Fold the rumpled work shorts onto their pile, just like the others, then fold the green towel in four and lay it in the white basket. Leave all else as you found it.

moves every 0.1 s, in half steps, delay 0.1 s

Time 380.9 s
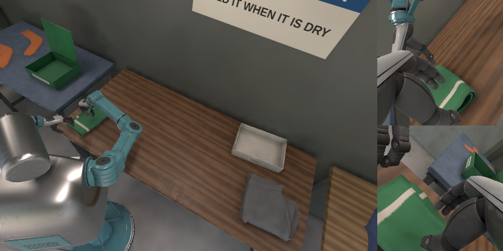C554 R366769455496600503412495548050t515514624i522579625m504580625e446734400 L344768423521597515427525437053t515487625i521419625m504419625e264744355

R519502506502502501500 L519500506498464504500
R519502506501502503500 L519498506498464504500
R518502508 L519498506498464504500
R518500508501502503500 L519498506498464504500
R521500507502504501500 L519498506498464504500
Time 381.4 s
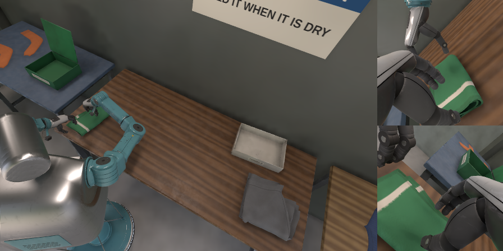C554 R371770457494600504414493550050t515514624i522579625m504580625e450735399 L349767425513597519450523416053t515487625i521419625m504419625e273751358

R521502507 L520500504498466504500
R519508506499502502500 L519508506497466501500e548514520
R517512507501502503500 L517516505496466500500
R517516507 L515518506496466500500
R517516505500502500500 L514520504495466502500
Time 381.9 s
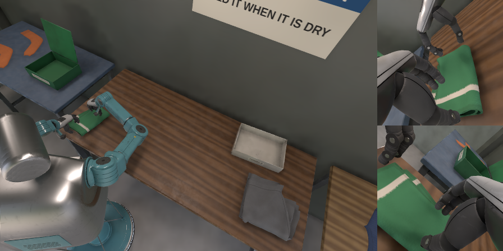C554 R376771459492600505415491552050t515514624i522579625m504580625e453736397 L353769427505598519479520404053t515487625i521419625m504419625e285756363

R519516506500504500500 L513520505496468500500
R518516508 L515520506496468500500
R518516508500502500500 L515520506496466500500
R519516506500502500500 L515520506496466500500
R517516505501504503500 L515520506496466500500
